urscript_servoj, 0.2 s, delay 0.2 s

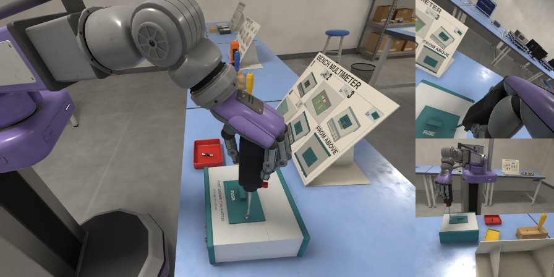R joints 35 98 75 7 -64 -10, 602 -347 270, -2 4 -100, 90 -44 -3, 36, tips 15 20 122, 21 71 123, 4 71 123, -13 67 119, -28 66 108. Torso joints 653. Camera 485 -587 517, 13 78 -61, 97 -22 -7
servoj([0.6187, 1.7174, 0.075, 0.1273, -1.1133, -0.1765])
rq_move(157)
set_thumb([0.015, 0.020, 0.122])
set_index([0.021, 0.071, 0.123])
set_middle([0.004, 0.071, 0.123])
set_ring([-0.013, 0.067, 0.119])
set_little([-0.028, 0.066, 0.108])
set_torso([0.653])

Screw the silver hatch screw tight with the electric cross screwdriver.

servoj([0.6154, 1.7186, 0.074, 0.1235, -1.1134, -0.1729])
rq_move(197)
set_thumb([0.017, 0.058, 0.106])
set_index([0.021, 0.047, 0.117])
set_middle([0.004, 0.058, 0.119])
set_ring([-0.012, 0.063, 0.118])
